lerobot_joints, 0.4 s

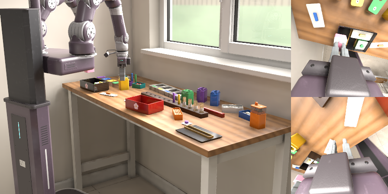R joints -8 21 42 99 2 17 56, 389 -138 940, 0 1 -100, -76 -65 -1, 22. L joints 6 35 25 89 0 31 -17, 473 230 965, -1 0 -100, -21 -98 0, 11. Torso joints 800. Base. Camera -1161 -1575 1371, 75 61 -25, 63 -78 -1
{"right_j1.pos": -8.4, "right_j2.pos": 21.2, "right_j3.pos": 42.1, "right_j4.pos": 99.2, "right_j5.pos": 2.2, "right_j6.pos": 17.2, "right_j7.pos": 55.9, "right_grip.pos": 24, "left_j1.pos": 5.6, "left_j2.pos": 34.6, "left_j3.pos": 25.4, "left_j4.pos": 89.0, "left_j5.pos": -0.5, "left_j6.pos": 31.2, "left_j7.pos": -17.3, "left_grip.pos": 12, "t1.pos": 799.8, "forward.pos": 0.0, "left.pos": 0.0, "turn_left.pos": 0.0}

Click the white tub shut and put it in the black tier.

{"right_j1.pos": 6.2, "right_j2.pos": 24.1, "right_j3.pos": 44.3, "right_j4.pos": 98.5, "right_j5.pos": 1.1, "right_j6.pos": 12.9, "right_j7.pos": 55.0, "right_grip.pos": 24, "left_j1.pos": 4.3, "left_j2.pos": 35.8, "left_j3.pos": 25.9, "left_j4.pos": 88.5, "left_j5.pos": -0.1, "left_j6.pos": 29.9, "left_j7.pos": -16.4, "left_grip.pos": 0, "t1.pos": 799.8, "forward.pos": -0.1, "left.pos": 0.2, "turn_left.pos": 0.0}
